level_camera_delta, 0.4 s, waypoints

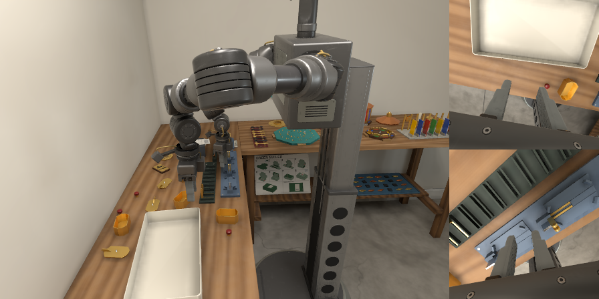R -33 658 1213, 0 100 0, 41 0 91, 24. L -118 478 705, -1 100 0, 1 0 100, 40. Base. Camera 762, -2 43 90, 100 4 0

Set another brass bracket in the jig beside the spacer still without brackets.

R441500423500578501500 L500500500
